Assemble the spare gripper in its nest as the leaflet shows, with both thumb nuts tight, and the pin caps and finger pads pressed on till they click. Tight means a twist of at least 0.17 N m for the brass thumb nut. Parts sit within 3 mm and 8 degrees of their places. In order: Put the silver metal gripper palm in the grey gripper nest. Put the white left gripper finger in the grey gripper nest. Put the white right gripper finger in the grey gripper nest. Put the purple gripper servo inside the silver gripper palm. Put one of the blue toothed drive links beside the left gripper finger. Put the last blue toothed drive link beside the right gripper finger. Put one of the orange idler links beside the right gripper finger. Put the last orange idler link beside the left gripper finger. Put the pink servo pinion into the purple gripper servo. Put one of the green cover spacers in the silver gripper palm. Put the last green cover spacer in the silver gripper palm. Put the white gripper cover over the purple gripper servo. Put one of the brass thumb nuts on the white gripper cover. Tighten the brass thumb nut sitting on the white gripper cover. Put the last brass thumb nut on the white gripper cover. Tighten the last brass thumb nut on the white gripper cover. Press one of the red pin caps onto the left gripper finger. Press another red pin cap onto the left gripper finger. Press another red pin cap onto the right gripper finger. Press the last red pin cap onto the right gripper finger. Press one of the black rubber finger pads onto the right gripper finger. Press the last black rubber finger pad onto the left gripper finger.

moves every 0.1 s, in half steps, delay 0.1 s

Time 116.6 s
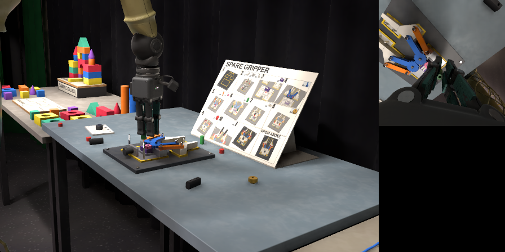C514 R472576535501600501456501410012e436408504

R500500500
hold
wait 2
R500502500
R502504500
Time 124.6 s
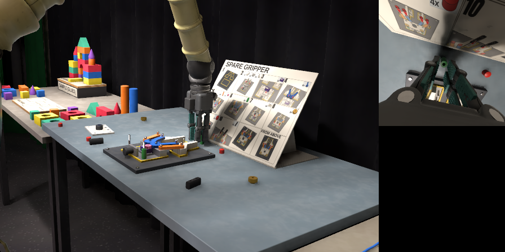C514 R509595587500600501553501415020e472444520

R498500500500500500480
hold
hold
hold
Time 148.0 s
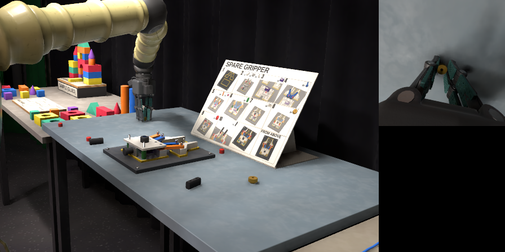C514 R456597666500600500585500553020e469498553

hold
hold
R500482500
R500460500e503480492
R500428498500498500500e506466487
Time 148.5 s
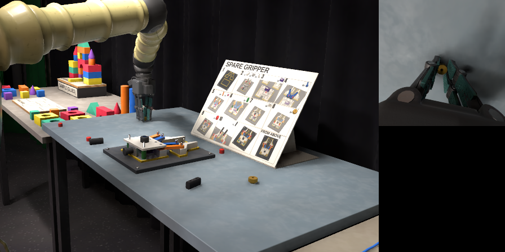C514 R456596666500600500585500553019e469497553

R501406492500494500500e508448479
R501402464500480500500e526432456
R501416427500462500500
R503450397500444502500
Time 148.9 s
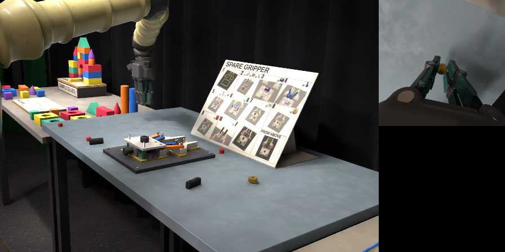C514 R456578662500600501581499559019e472486548

R502482378498434502500e572466405
R501500372496430501500e573480401
R501500372496428501500e567486402
R499500372498428502500e561486399
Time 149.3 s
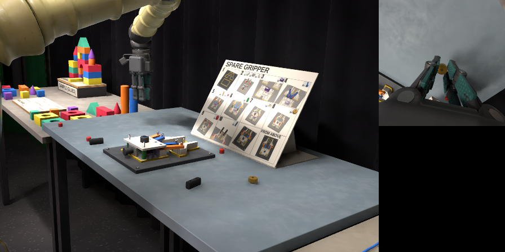C514 R456571638500600501545499589019e487476527

R499500372498430502500e557494399
R501502372498430502500e554498396
R501504370498428502500e550504395
R499502370498428500500e544504392
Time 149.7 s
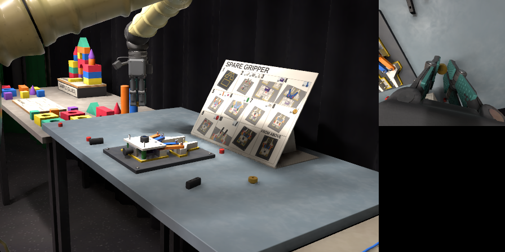C514 R456571610500600501494499600019e499474505

R499500370498428500500e538504391
R499500372498428500500e532508390
R501502372498428500500e529510387
R500504378496432501500e524514391
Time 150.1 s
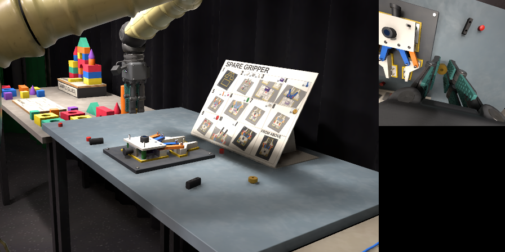C514 R456571582500600502443499582019e508474481

R500508388498438502500e519518396
R500520413498452500500e512520425
R499530439498466500500e509520453
R498530469498482500500e506518481
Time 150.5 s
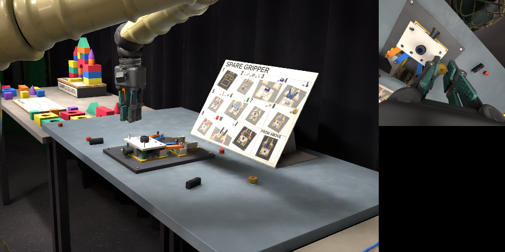C514 R457573559500600502413499550019e512478459

R499522492498494500500e504514499
R500514498e501506506
R500506500e502504500
Re500502500
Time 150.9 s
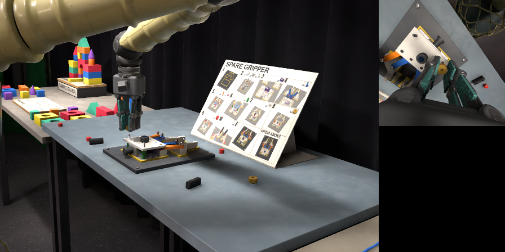C514 R457578555500600500409500543019e513481457

hold
hold
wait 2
R498502500
R496504499
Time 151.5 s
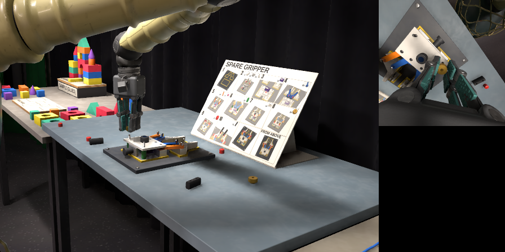C514 R457579555500600500410500543019e513481457

R496506499
R496508499
R498510500
R500510500
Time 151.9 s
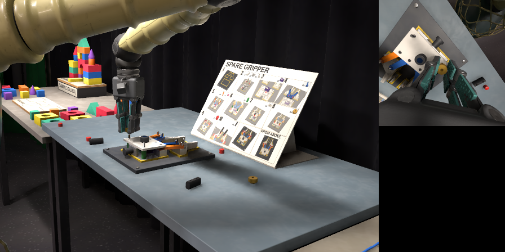C514 R456580555500600500410500543019e513481458

R500510500
R500510500
R498510500
R498510502
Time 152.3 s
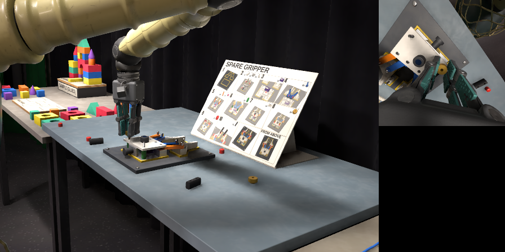C514 R456582555500600500410500543019e514482458

R500508502
R500504500
hold
hold
R500504500500544500500e499502504
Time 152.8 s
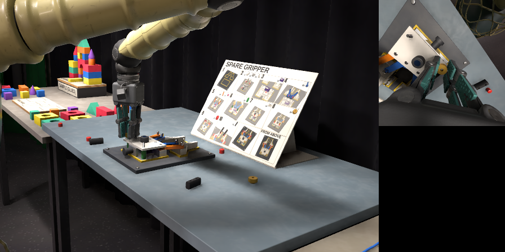C514 R456584555500600500410500543019e514483459

R500504500500586500500e500500502
R500504500500602500500
R500502500500604500500e497494506
R500502500500604500500e500498502
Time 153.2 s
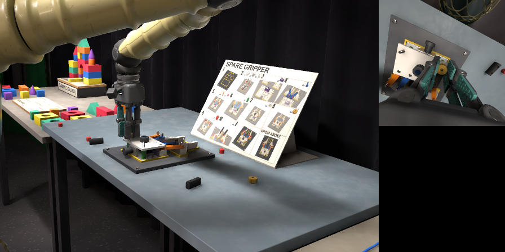C514 R456584555500600500442500581019e513482459

R500502500500604500500
R498502500500606500500e497494506
R498502502500606500500
R498502502500604500500e499496504
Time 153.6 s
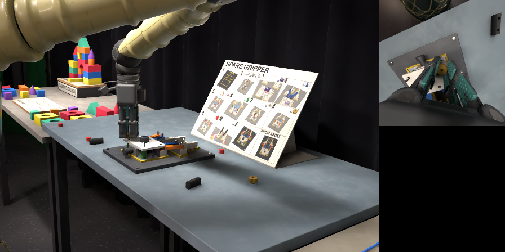C514 R456584555501600500516500599019e513480460

R500502502500604500500
R500502500500604500500e497494504
R500502500500604500500
R498502500500602500500e497494504
